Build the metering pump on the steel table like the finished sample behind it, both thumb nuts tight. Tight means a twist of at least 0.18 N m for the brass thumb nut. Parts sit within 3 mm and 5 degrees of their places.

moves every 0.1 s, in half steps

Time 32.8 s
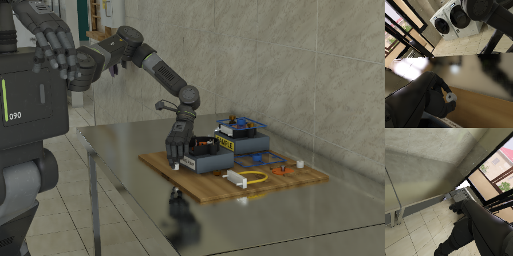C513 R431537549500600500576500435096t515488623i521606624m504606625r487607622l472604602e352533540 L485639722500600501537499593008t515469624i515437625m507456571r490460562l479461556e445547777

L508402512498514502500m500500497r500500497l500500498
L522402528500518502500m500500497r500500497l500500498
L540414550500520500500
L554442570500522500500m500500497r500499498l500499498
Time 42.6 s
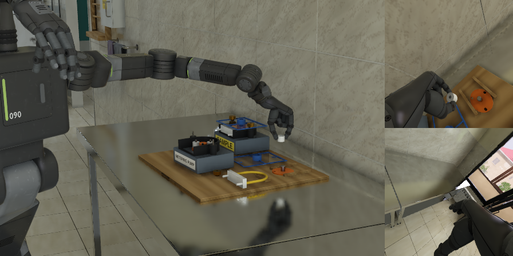C513 R431537549500600500576500435096t515488623i521606624m504606625r487607622l472604602e352533540 L572621732501600500403501476008t515470623i516438625m507456567r490460560l479460554e475562757

L384476506500512502500t502487497m500500497r500499497l500499498
L382486504498512502500e416452568
L380492504498510502500
L382496506498510502500m500499498r500499499l500499499
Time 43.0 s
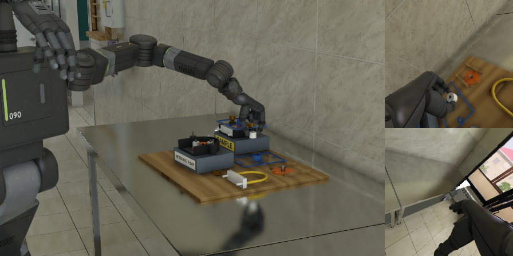C513 R431537549500600500576500435096t515488623i521606624m504606625r487607622l472604602e352533540 L549617733501600500401501483008t515470624i516438625m507456564r490459557l478459552e459552771

L382498506500512502500
L382500506500512502500
L382500506500512502500r500499499
L384502506500510502500
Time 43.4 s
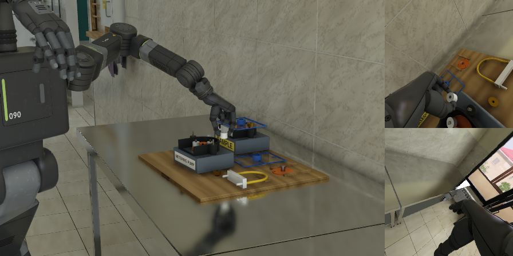C513 R431537549500600500576500435096t515488623i521606624m504606625r487607622l472604602e352533540 L523617735500600500400501492008t515470624i516438625m507455563r490458556l478459551e441543778

L398506504500510502500
L420512500498508502500
L448512500e458498508
L476508498e480502504
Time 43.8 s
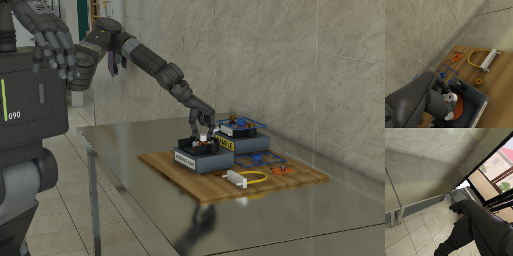C513 R431537549500600500576500435096t515488623i521606624m504606625r487607622l472604602e352533540 L509619735500600500400500496008t515470624i516438625m507455563r490458556l478459551e428539780

hold
hold
hold
hold
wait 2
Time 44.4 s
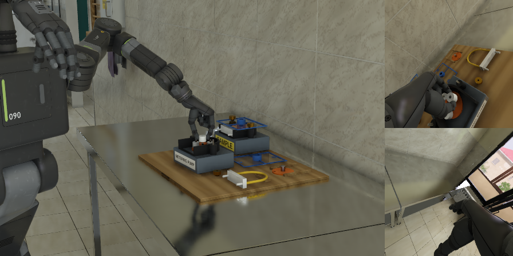C513 R431537549500600500576500435096t515488623i521606624m504606625r487607622l472604602e352533540 L508620735500600500400500496008t515470624i516438625m507455563r490458556l478459551e428539780

L502498498
hold
hold
hold
L500498498502502500500
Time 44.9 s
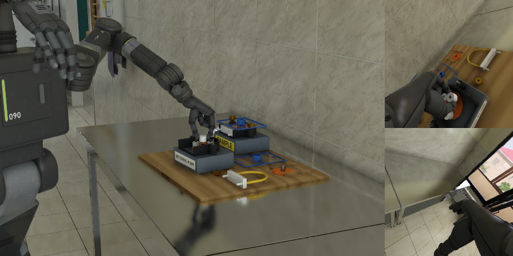C513 R431537549500600500576500435096t515488623i521606624m504606625r487607622l472604602e352533540 L509620735499600500400499496008t515470624i516438625m507455563r490458556l478459551e428539780

L500500496502502498500
L500502496504502498500
L500506496
L500508496
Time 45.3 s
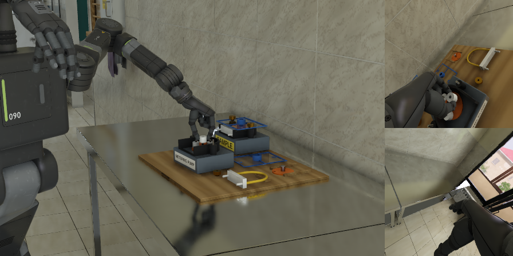C513 R431537549500600500576500435096t515488623i521606624m504606625r487607622l472604602e352533540 L509621735500600502400500497008t515470624i516438625m507455563r490458556l478459551e429540780

L500508498
L500508498
L500510498
L500498498
